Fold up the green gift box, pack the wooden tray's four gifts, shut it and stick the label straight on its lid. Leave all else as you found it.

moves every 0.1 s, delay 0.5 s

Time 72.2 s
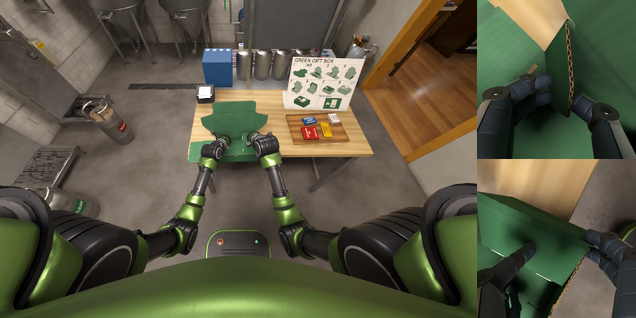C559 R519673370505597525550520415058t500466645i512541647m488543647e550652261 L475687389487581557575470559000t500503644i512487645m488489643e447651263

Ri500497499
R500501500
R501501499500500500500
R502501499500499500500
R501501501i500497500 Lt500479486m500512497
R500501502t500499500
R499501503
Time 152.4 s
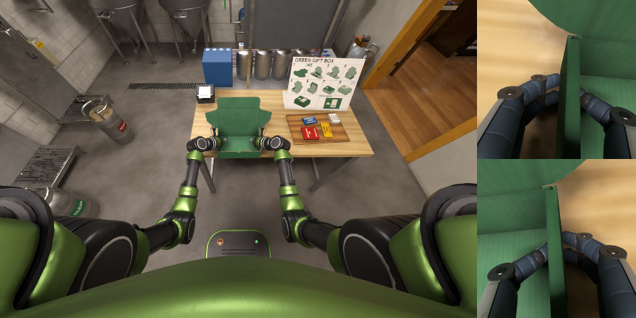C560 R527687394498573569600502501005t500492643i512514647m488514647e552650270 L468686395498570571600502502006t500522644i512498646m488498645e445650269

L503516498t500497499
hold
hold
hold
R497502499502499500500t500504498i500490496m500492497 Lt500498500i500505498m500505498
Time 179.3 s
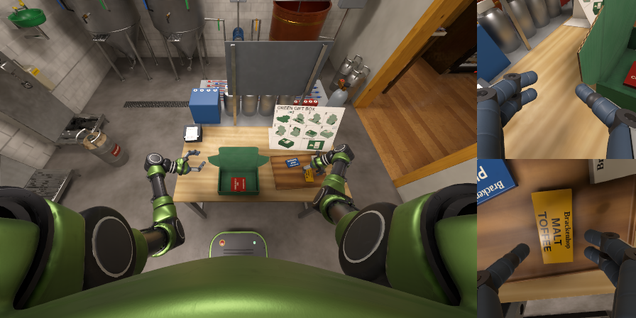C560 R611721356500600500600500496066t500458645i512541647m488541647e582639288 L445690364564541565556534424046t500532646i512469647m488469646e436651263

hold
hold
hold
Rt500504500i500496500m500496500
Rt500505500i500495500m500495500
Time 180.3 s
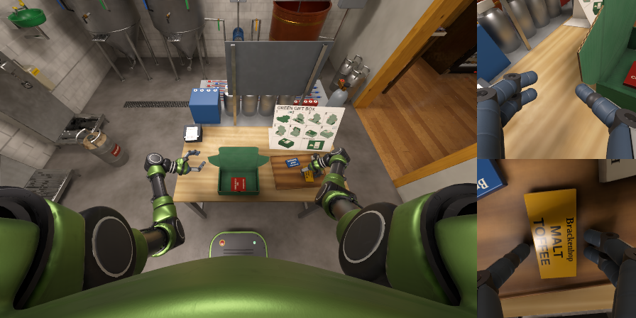C560 R611728356501600500600499496062t500461645i512539647m488540647e584637291 L445690364564541565556534424046t500532646i512469647m488469646e436651263

Rt500505500i500495500m500495500
Rt500505500i500495500m500495500
Rt500499500i500499500m500495500
Rt500503500i500498500m500498500
Rt500509498i500493499m500494499
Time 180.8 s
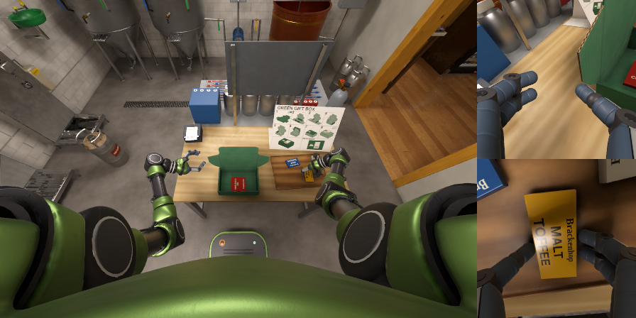C560 R611728356500600500600500496051t500466645i512534647m488535647e584637291 L445690364564541565556534424046t500532646i512469647m488469646e436651263

Rt500516496i500489498m500490498
Rt500517495i500487497m500487497
R499500498t500517495i500486497m500486497
R499497498t500516496
R497490498
R492475495501500501500
R484460491503500500500
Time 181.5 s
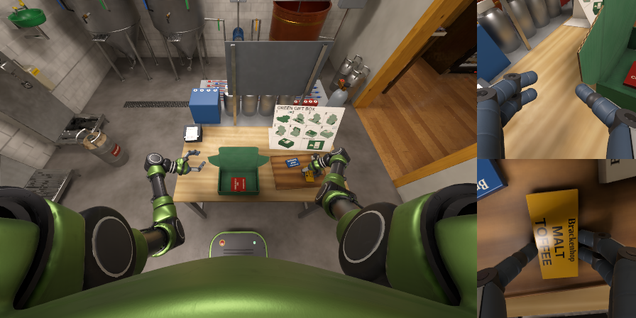C560 R611728356501600500600499496045t500470645i512532646m488532647e584637291 L445690364564541565556534424046t500532646i512469647m488469646e436651263

R470456482506499500500
R457459475508499500500
R446468470510499500500
R441475467510499500500
R439479466511499500500
R439481467511498501500
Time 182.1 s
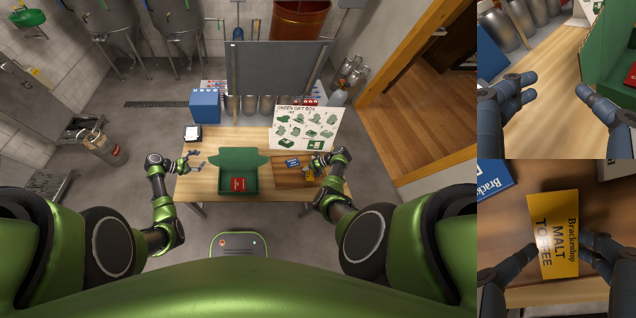C560 R608720355500600502600500496045t500470645i512532647m488532647e577643281 L445690363564541565556534424046t500532646i512469647m488469646e435651262

R438484472509498501500
R437488478
R434493487
R432496495498499501500
R431499500496499501500
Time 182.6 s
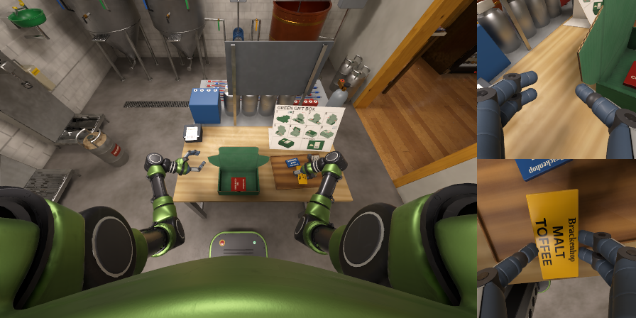C560 R587708344501599516600500497045t500470645i512532647m488532647e559652257 L445690364564541565556534424046t500532646i512469647m488469646e436651263

R430499502495499500500
R430500502495499500500
R430500501495499501500
R430500501495500501500
R430500502495500501500
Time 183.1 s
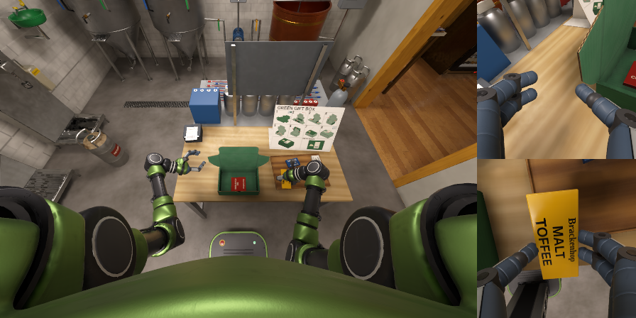C560 R560705338500598520600500499045t500470645i512532647m488532647e553653243 L445690364564541565556534424046t500532646i512469647m488469646e436651263

R430502503494499501500
R431506502493499501500
R434513503492500501500
R439522502491500501500
R454537501
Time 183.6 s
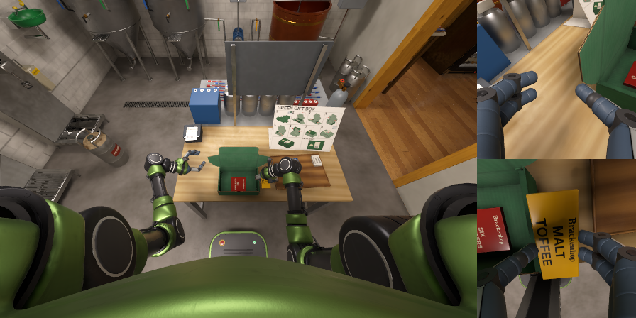C560 R531705338501599513600499500045t500470645i512532647m488532647e554653246 L445690364564541565556534424046t500532646i512469647m488469646e436651263

R470549500
R486546499
R495534499
R500519500500500501500
R501510500
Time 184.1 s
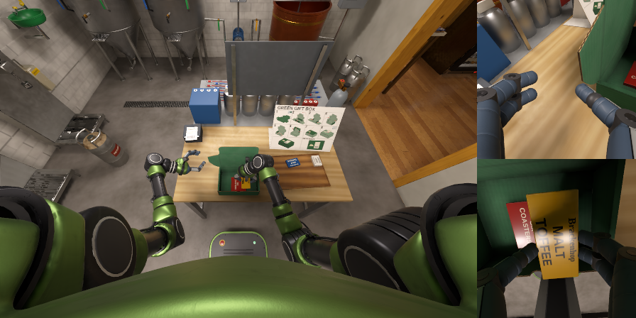C560 R506709339501600503600499501045t500470645i512532647m488532647e551652255 L445690364564541565556534424046t500532646i512469647m488469646e436651263

hold
hold
hold
hold
hold
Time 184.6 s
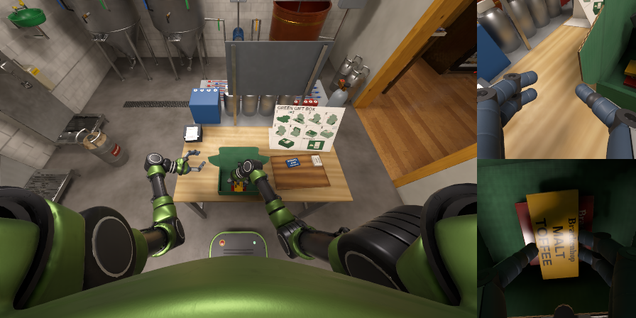C560 R499725339500600500600500501045t500470645i512532647m488532647e549652261 L445690364564541565556534424046t500532646i512469647m488469646e436651263

R501500499
R502500499
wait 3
Rt500511498i500489498m500489498
Rt500504499i500496499m500496499
Rt500499500i500501500m500501500
Rt500498500i500502500m500503500
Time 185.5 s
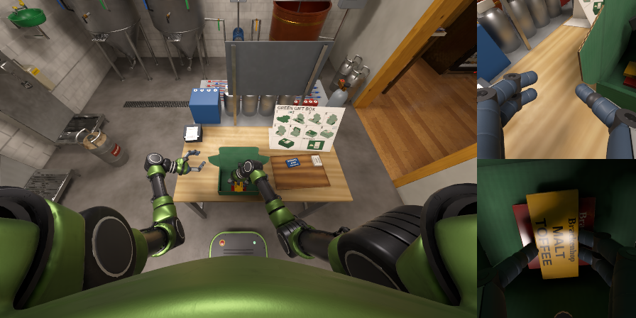C560 R499726339500600500600500501044t500470645i512532646m488532647e549652261 L445690364564541565556534424046t500532646i512469647m488469646e436651263

Rt500498500i500504500m500504500
Rt500497500i500505500m500505500
Rt500487500i500513500m500512500
Rt500489500i500513500m500513500
Ri500512500m500512500
Ri500508500m500508500
Ri500501500m500501500
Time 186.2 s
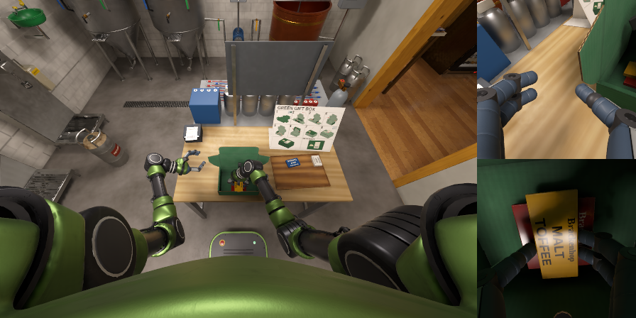C560 R499726339500600500600500501050t500467645i512534646m488534646e549652261 L445690364564541565556534424046t500532646i512469647m488469646e436651263

Ri500496500m500496500
Ri500495500m500495500
Ri500496500m500496500
R500498499
R500492499
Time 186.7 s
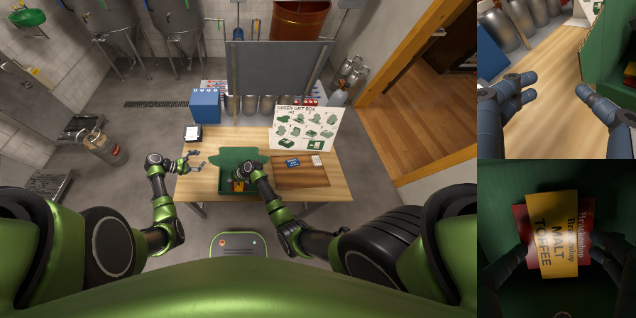C560 R499726339500600500600500501076t500456645i512549646m488549647e549652261 L445690364564541565556534424046t500532646i512469647m488469646e436651263

R501482499
R504464499
R511449499501500500500
R528450499504500500500
R545461497507501500500
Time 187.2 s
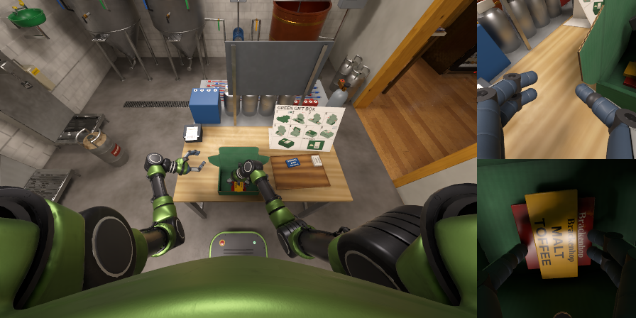C560 R499726339500600500600500501072t500456645i512545646m488545647e549652261 L445690364564541565556534424046t500532646i512469647m488469646e436651263

R559475496508505500500
R565485496508509501500
R567492496507513501500
R568497496506516502500
R568499496505518502500
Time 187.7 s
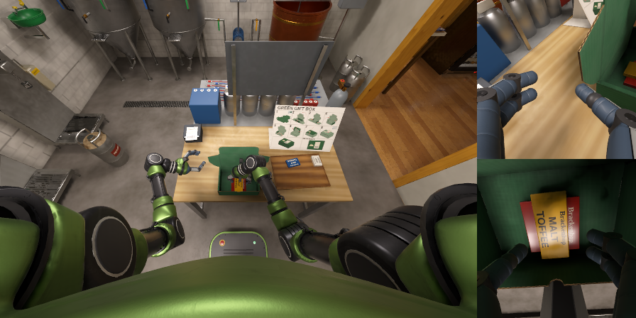C560 R504710339500600502600500501071t500456645i512544646m488544647e552652255 L445690364564541565556534424046t500532646i512469647m488469646e436651263

R568500496505519503500
R568500496505520502500
R568500496505520502500
R569500496505520502500
R568500497505520502500
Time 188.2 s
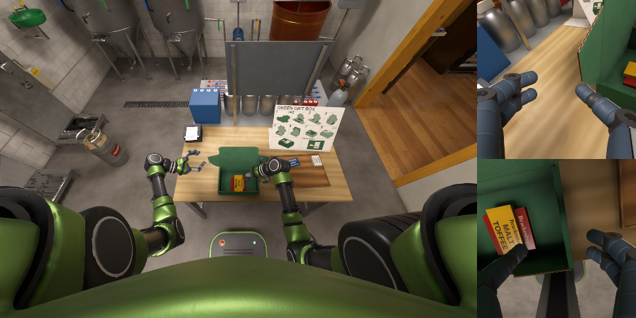C560 R527705339498599512599503488071t500456645i512544646m488544647e554653244 L445690364564541565556534424046t500532646i512469647m488469646e436651263

R563502503503521502500
R556504512501522502500
R544508528497524502500
R533512543494527502500
R524514553492528503500
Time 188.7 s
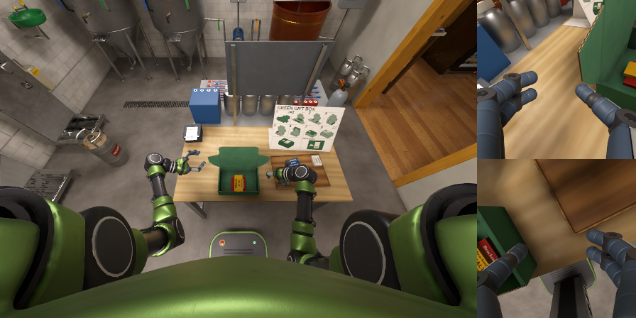C560 R555705338498598519592509462071t500456645i512544646m488544647e551652236 L445690364564541565556534424046t500532646i512469647m488469646e436651263

R521514557491529503500
R520513557491529503500
R519514557492529502500
R519517557492529502500
R518520555492527502500
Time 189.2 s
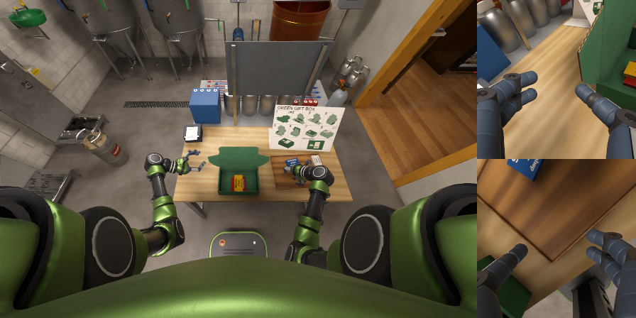C560 R577708347501598518572511432071t500456645i512544646m488544647e554653249 L445690364564541565556534424046t500532646i512469647m488469646e436651263

R513516539494520502500
R507510521
hold
hold
hold
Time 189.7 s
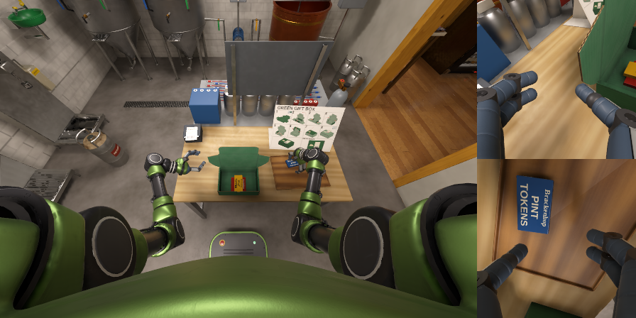C560 R585714368501600505542504409071t500456645i512544646m488544647e562650268 L445690364564541565556534424046t500532646i512469647m488469646e436651263

hold
hold
hold
hold
hold
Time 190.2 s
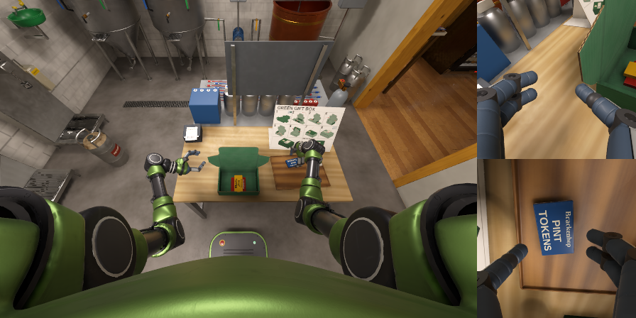C560 R588718378500600499526499403071t500456645i512544646m488544647e565646280 L445690363564541565556534424046t500532646i512469647m488469646e436651263

hold
R499499499
hold
hold
R500499499
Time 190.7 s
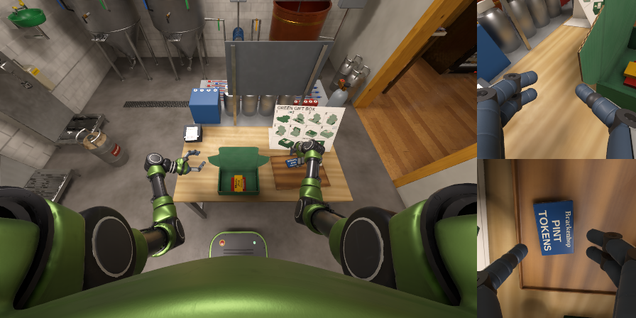C560 R588718378500600499526500403071t500456645i512544646m488544647e565646280 L445690364564541565556534424046t500532646i512469647m488469646e436651263

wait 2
R499505499
R498511500
R498517500
R499520500
R500520499
R500518499
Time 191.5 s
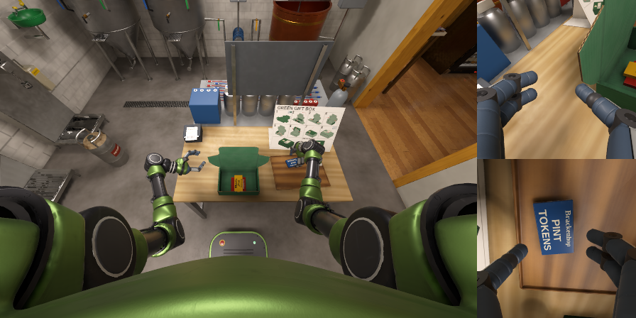C560 R588718378500600499526500403071t500456645i512544646m488544647e565646280 L445690364564541565556534424046t500532646i512469647m488469646e436651263

R500513499
R500508499
hold
hold
hold
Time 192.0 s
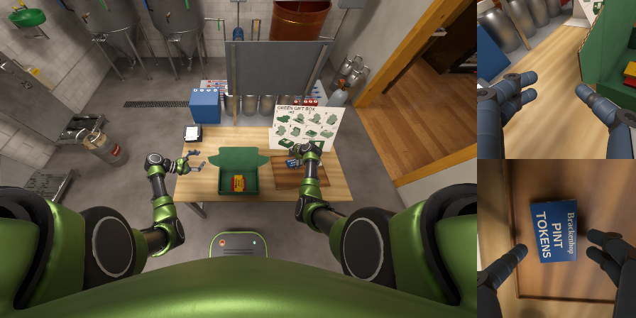C560 R587726378500600499526499403071t500456645i512544646m488544647e566645283 L445690364564541565556534424046t500532646i512469647m488469646e436651263

Rt500505500i500496500m500496500
Ri500495500m500495500
Rt500506500
Rt500505500i500495500m500495500
Rt500505500i500495500m500495500
Rt500505500i500495500m500495500
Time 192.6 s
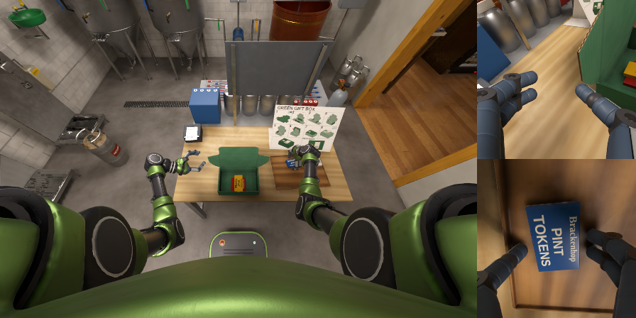C560 R588728378500600499526499403071t500456645i512544646m488544646e566645284 L445690364564541565556534424046t500532646i512469647m488469646e436651263

Rt500505500i500495500m500495500
Rt500505500i500495500m500495500
Rt500501500i500495500m500495500
Rt500502500i500498500m500498500
Rt500509498i500494499m500494499
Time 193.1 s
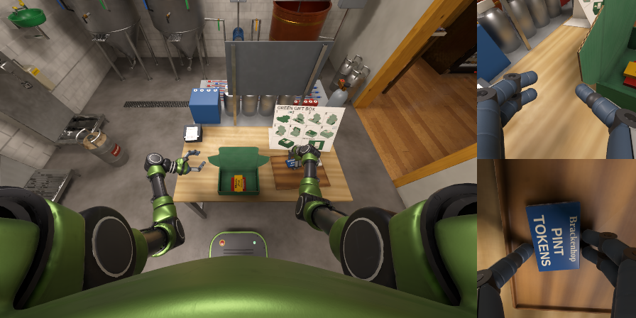C560 R588728378500600499526499403056t500464645i512537646m488537646e566645284 L445690364564541565556534424046t500532646i512469647m488469646e436651263

Rt500515496i500490498m500490498
Rt500517496i500488498m500488498
R500497500i500486498m500487498
R499490498501499500500t500516497m500486498
R497474492502496500500
R494460482503492499500
R490455467506484498500
R485460453507478497500
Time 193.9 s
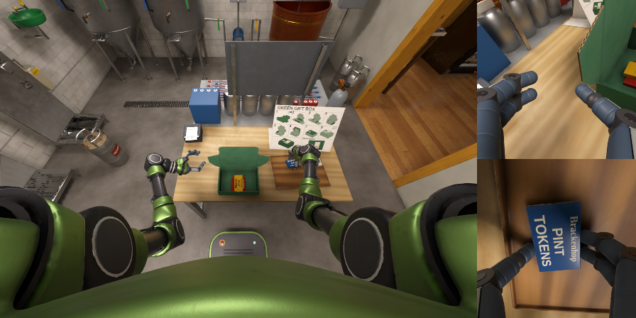C560 R588728378500600499526499403050t500468644i512535646m488534646e566645284 L445690364564541565556534424046t500532646i512469647m488469646e436651263

R482469443509473497500
R480477439509471497500
R480482438509470497500
R479484439509470497500
R477485442509470497500
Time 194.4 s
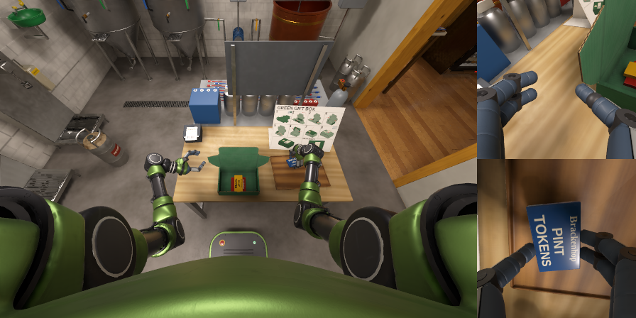C560 R585717372501600504536503407050t500468645i512534647m488534647e562650269 L445690363564541565556534424046t500532646i512469647m488469646e436651262

R472486448507471497500
R459490465503473497500
R445495482499476497500
R435499495496478497500
R431500500495479497500
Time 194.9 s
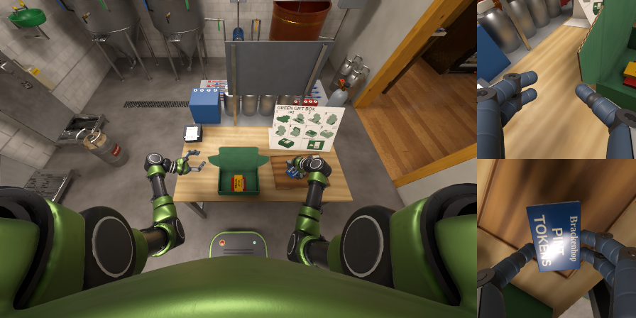C560 R578708350502599516567511427050t500468645i512534647m488534647e555653249 L445690364564541565556534424046t500532646i512469647m488469646e436651263

R430500502495480497500
R429499502495480498500
R429500502495480498500
R429500502495480498500
R429501502495480498500
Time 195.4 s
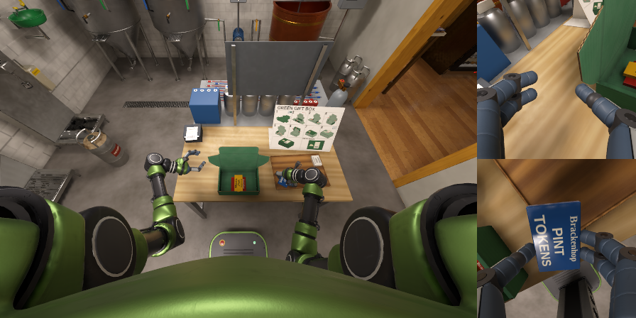C560 R558705338500598520591509459050t500468645i512534647m488534647e551652236 L445690364564541565556534424046t500532646i512469647m488469646e436651263

R429502502494481498500
R430508502492486499500
R433517502490493500500
R446532502492498500500
R461543501494500501500
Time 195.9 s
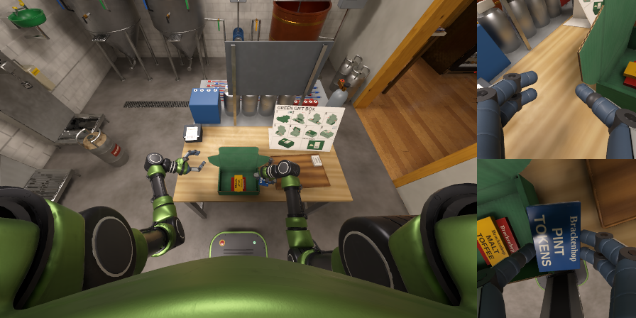C560 R532705338500599513599503483050t500468645i512534647m488534647e554653242 L445690364564541565556534424046t500532646i512469647m488469646e436651263

R478541500497500501500
R490530499
R497518499
R500510499
hold
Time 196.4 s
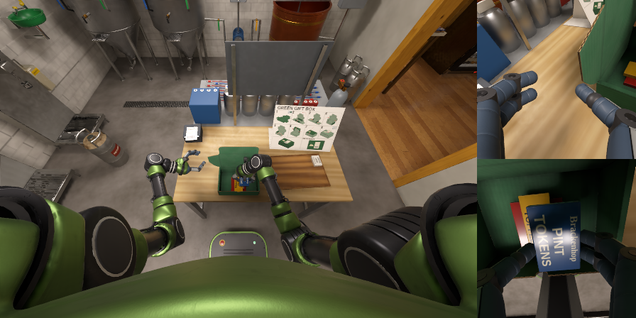C560 R505710339501600502600499501050t500468645i512534647m488534647e551652256 L445690364564541565556534424046t500532646i512469647m488469646e436651263

hold
hold
hold
hold
hold
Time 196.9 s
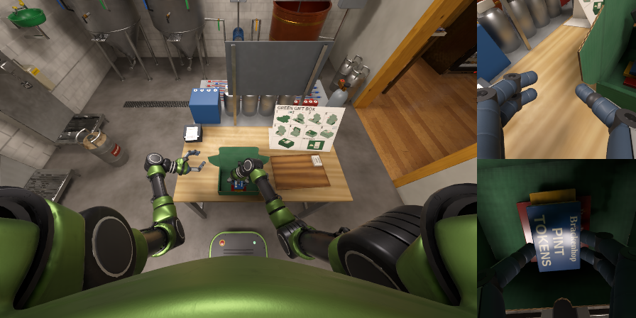C560 R499723339500600499600500501050t500468645i512534647m488534647e549652261 L445690364564541565556534424046t500532646i512469647m488469646e436651263

R501500500
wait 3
Rt500512498i500490498m500490498
Rt500504500i500496500m500497500
Rt500499500i500501500m500501500
Rt500498500i500502500m500502500
Rt500497500i500504500m500503500
Rt500496500i500504500m500504500
Rt500487500i500511500m500511500
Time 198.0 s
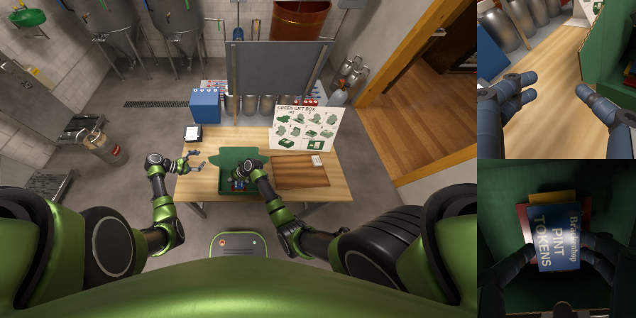C560 R499723339500600500600500501050t500467645i512534647m488534647e549652261 L445690364564541565556534424046t500532646i512469647m488469646e436651263

Rt500484500i500514500m500515500
Rm500512500
Rt500493500
hold
hold
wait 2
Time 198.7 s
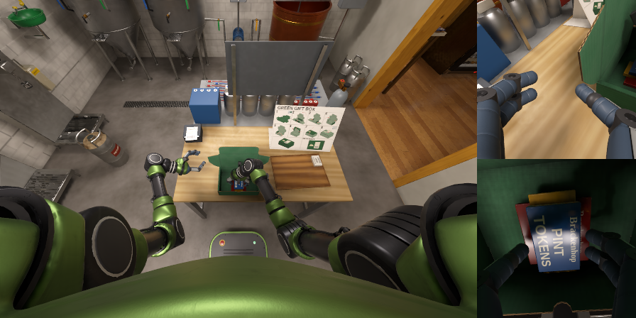C560 R499723339500600500600500501079t500452645i512548647m488548647e549652261 L445690364564541565556534424046t500532646i512469647m488469646e436651263

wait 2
R501497499
R501491499
R501483499
R504470499
R511460499501500500500
R529459498504500500500
R548466496508501500500
R564478496509506501500
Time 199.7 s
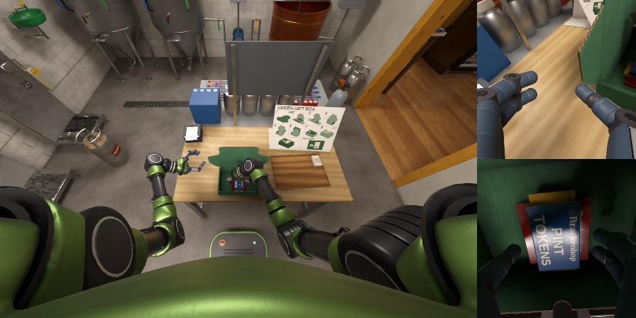C560 R499721339500600500600500501087t500447645i512551647m488552647e549652260 L445690364564541565556534424046t500532646i512469647m488469646e436651263

R571487495508512502500
R573493495507518502500
R574497496506521502500
R574499496506523503500
R574500496505524503500
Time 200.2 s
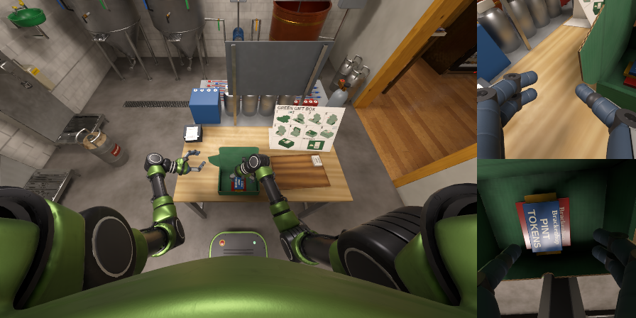C560 R509707339500600505600500500087t500447645i512551647m488552647e553653251 L445690364564541565556534424046t500532646i512469647m488469646e436651263

R574500496505524503500
R574500496505524503500
R575500496506524503500
R574500498505524503500
R570503510502524502500
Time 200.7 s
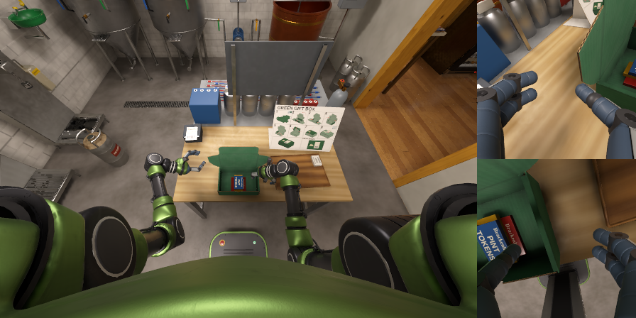C560 R536705338498599514597505478087t500447645i512551647m488552647e554652240 L445690364564541565556534424046t500532646i512469647m488469646e436651263

R565506525498525502500
R561508538495525502500
R559509544494525502500
R557509546493524502500
R557509546493524502500
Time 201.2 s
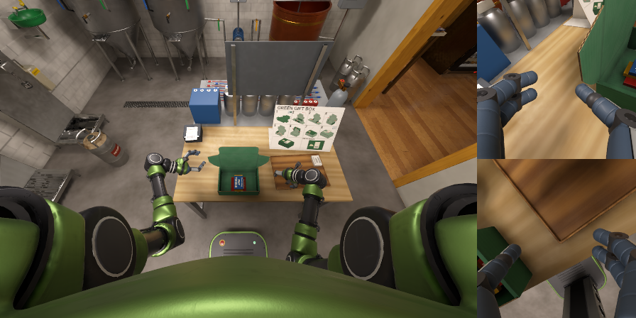C560 R566705337498598522584514448087t500447645i512551647m488552647e549652236 L445690364564541565556534424046t500532646i512469647m488469646e436651263

R557508546494524502500
R557508545494525502500
R556509545494524501500
R556511545493524502500
R555513545494524502500
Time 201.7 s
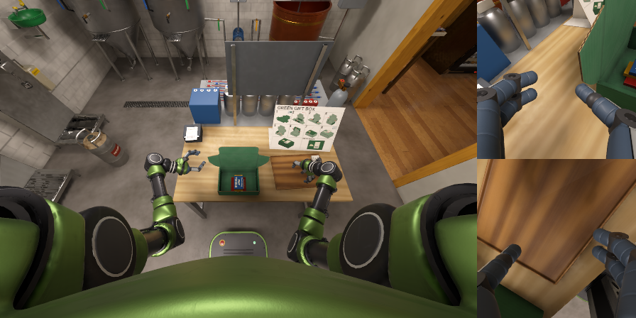C560 R593708353501599515558512419087t500447645i512551647m488552647e560652258 L445690364564541565556534424046t500532646i512469647m488469646e436651263

R552514543494522502500
R537511531496516501500
R521506516498509500500
R507503504
hold
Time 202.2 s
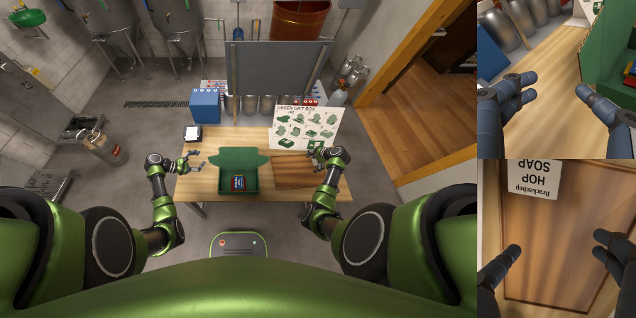C560 R614712370501600506530505405087t500447645i512551647m488552647e573646277 L445690364564541565556534424046t500532646i512469647m488469646e436651263

hold
hold
hold
hold
hold
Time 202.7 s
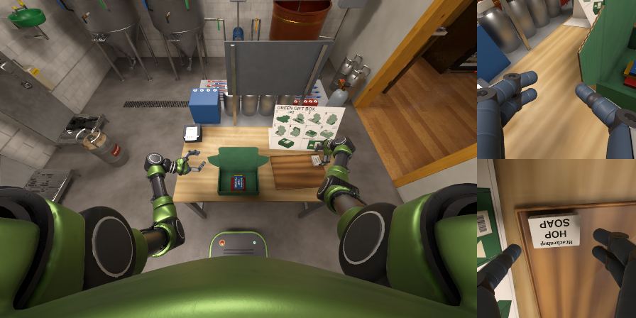C560 R628717381499600500510500400087t500447645i512551647m488552647e585633295 L445690363564541565556534424046t500532646i512469647m488469646e436651262

hold
R498498499
R498497499
hold
hold
